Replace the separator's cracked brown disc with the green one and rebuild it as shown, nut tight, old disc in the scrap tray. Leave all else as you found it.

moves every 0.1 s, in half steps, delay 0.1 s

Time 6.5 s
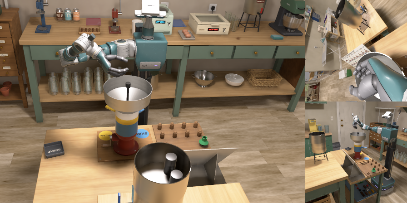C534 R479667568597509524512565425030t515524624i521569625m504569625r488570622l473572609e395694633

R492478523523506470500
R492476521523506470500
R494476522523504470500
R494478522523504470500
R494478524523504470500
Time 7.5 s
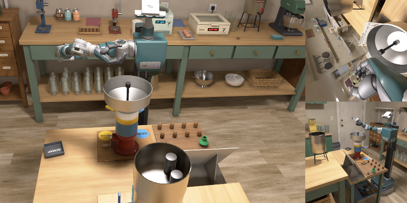C534 R474652577586449506548575455030t515524624i521569625m504569625r488570622l473572609e386696651

R498478518525502472500
R499480516525502472500
R499482514525502472500
R499484512525502472500
R499484508525502472500
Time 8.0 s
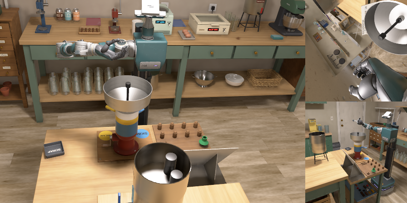C534 R472646580569428489567568470030t515524624i521569625m504569625r488570622l473572609e383695659

R500486504527504472500
R500488502527504472500
R500492498528504474500
R501494494526504478500
R502496498517504485500
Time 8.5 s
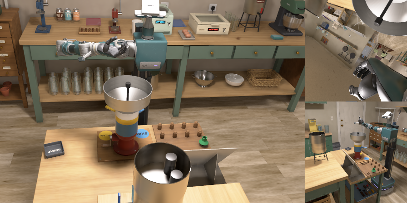C534 R470643579549419467581556483030t515524624i521569625m504569625r488570622l473572609e382694663

hold
R502498504500500500500
R502498502
hold
hold
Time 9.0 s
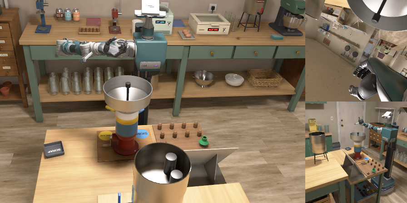C534 R470643578545419462583553485030t515524624i521569625m504569625r488570622l473572609e382694664

hold
R504496504
R505496507
R505496507
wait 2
R501500494513502491500
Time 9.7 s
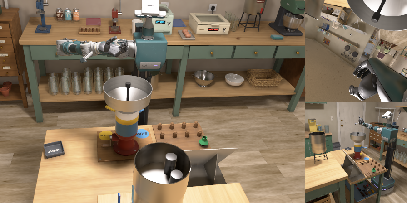C534 R470643579545419463583553485030t515524624i521569625m504569625r488570622l473572609e382694664

R497500488526506482500
R497504484530508479500
R498506482530508479500
R496510480532508481500
R492512477532508481500
